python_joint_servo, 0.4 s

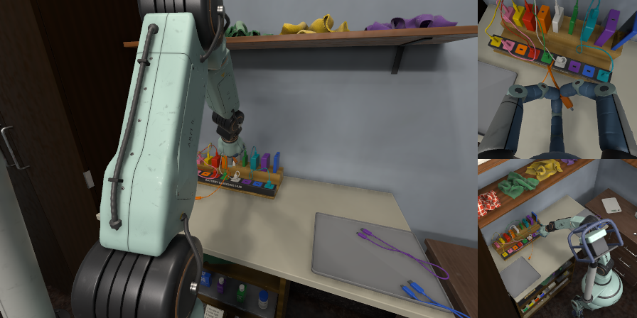R joints -12 19 111 32 10 82, 580 145 208, 57 22 -79, -9 -94 -32, 3, tips 0 -4 132, 12 6 132, -10 4 132. Torso joints 309. Base. Camera -150 -185 551, 85 35 -40, 38 -93 0
arm.servo_j([-0.203, 0.330, 1.932, 0.554, 0.167, 1.438])
arm.gripper.move(0.003)
arm.move_thumb(0.000, -0.004, 0.132)
arm.move_index(0.012, 0.006, 0.132)
arm.move_middle(-0.010, 0.004, 0.132)
torso.move(0.309)
base.move(0.000, 0.000, 0.000)

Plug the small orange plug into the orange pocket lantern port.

arm.servo_j([-0.367, 0.421, 1.866, 0.632, -0.191, 1.740])
arm.gripper.move(0.000)
arm.move_thumb(0.000, 0.001, 0.128)
arm.move_index(0.004, 0.002, 0.126)
arm.move_middle(-0.001, 0.001, 0.126)
